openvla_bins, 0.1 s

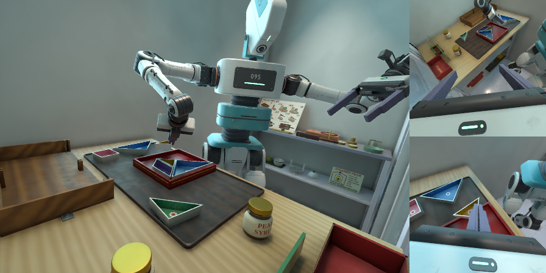R -141 20 811, -27 45 85, 96 12 24, 1. L 464 -74 620, -79 61 2, -16 -24 96, 128. Camera 321, 9 -96 -25

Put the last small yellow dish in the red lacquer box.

134 129 130 127 136 130 0 128 128 128 128 128 128 255
